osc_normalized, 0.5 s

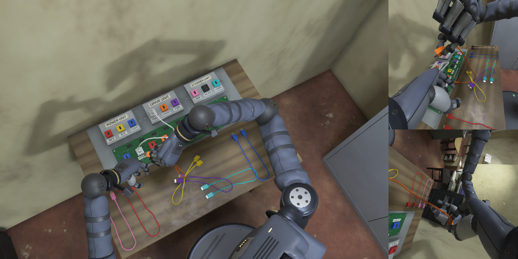R 520 -72 332, 69 31 -65, -50 86 -11, 3, tips 15 34 124, 16 59 125, 7 45 62, -10 43 55, -22 42 50. L 519 -6 230, -38 -10 -92, -26 97 0, 16, tips 16 -25 124, 15 -69 126, 6 -44 74, -10 -40 66, -21 -39 59. Base. Camera 230 141 1489, 19 -29 -94, -79 -61 3

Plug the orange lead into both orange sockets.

[0.100, 0.062, 0.664, 0.049, 0.068, -0.227, 1.00, 0.000, 0.000, 0.000, 0.000, 0.000, 0.000, 0.000, 0.000, 0.000, 0.000, 0.000, 0.000, 0.000, 0.000, 0.000, -0.003, -0.189, 0.002, 0.000, 0.000, 0.000, 0.67, 0.000, 0.000, 0.000, 0.000, 0.000, 0.000, 0.000, 0.000, 0.000, 0.000, 0.000, 0.000, 0.000, 0.000, 0.000, 0.000, 0.000, 0.000]
